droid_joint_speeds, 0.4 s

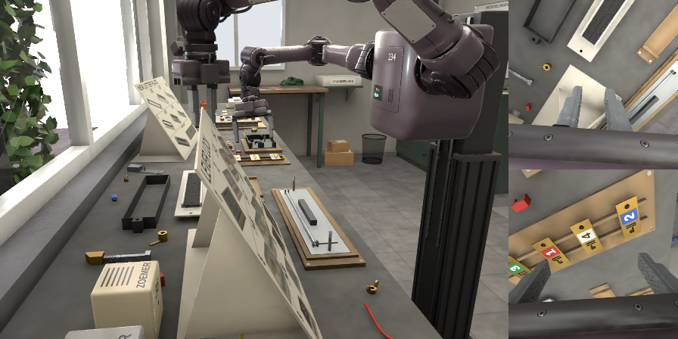R joints 110 72 -111 101 -75 28 50, 452 -303 905, -3 43 -90, -94 29 16, 110. L joints 130 8 -140 60 -75 54 -108, 610 167 1051, 0 0 -100, -86 -51 0, 27. Torso joints 651. Base. Camera 592 994 1191, -10 -95 -30, -99 11 -1

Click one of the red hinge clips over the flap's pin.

[0.57, -0.29, -0.60, -0.04, -0.06, -0.10, -0.30, 0.00, 0.00, 0.00, 0.00, 0.00, 0.00, 0.00, 0.00, 0.75, 0.001, 0.000, 0.000, 0.000]
